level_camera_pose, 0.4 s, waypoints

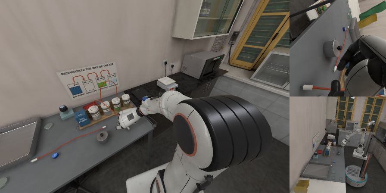R -147 606 444, -34 82 46, -84 -5 -54, 14, tips 24 41 155, 25 92 156, 9 62 105, -14 57 94, -30 56 84. Base. Camera 719, 0 61 79, 100 0 0
R463651361466582546416495446014t500500500i500500500m500500500r500500500l500500500 B500500500

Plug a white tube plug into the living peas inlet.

R465661367482592535424510436014t500499500r500501501l499500500
